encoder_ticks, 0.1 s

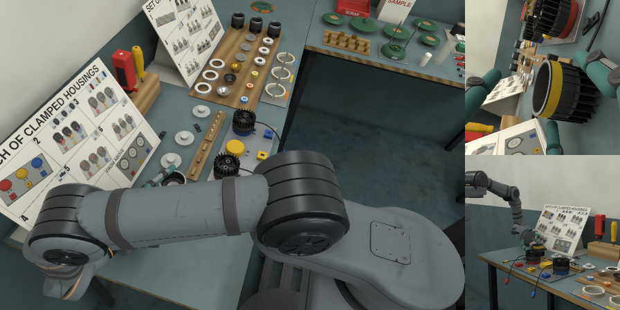R joints 1 -19 97 73 -88 104 -12, 479 -171 858, -27 -95 -17, -81 32 -49, 99. Torso joints 822. Base. Camera 272 209 1521, 10 -62 -78, -96 -28 10
2058,1831,3150,2873,1049,3233,1916,99,822,0,0,2048

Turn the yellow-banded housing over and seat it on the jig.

2071,1830,3151,2886,1044,3217,1935,99,822,0,0,2048
